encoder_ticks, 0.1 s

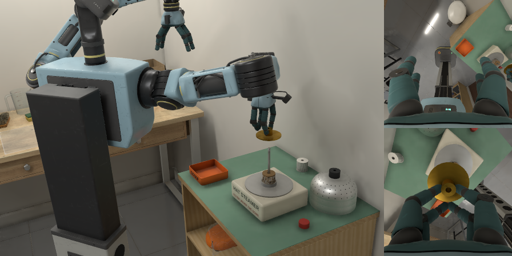R joints 47 112 -50 125 -79 80 23, 318 -436 269, 0 0 -100, -100 10 0, 19, tips 19 -17 131, 19 19 131, -19 6 127, -19 -6 127. L joints 137 -9 -120 49 -33 98 -41, 472 -46 496, 0 0 -100, 0 -100 0, 112, tips 19 66 131, 19 -66 131, -19 -66 131, -19 66 131. Torso joints 827. Base. Camera -893 -774 813, 82 41 -39, 42 -91 -6
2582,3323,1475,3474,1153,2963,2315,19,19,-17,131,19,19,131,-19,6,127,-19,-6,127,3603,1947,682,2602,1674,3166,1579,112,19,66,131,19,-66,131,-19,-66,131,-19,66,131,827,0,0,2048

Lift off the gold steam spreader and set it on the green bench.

2533,3127,1549,3382,1052,3040,2385,4,19,0,124,19,-6,120,-19,-4,122,-19,4,122,3603,1947,682,2602,1674,3166,1579,112,19,66,131,19,-66,131,-19,-66,131,-19,66,131,827,0,0,2048
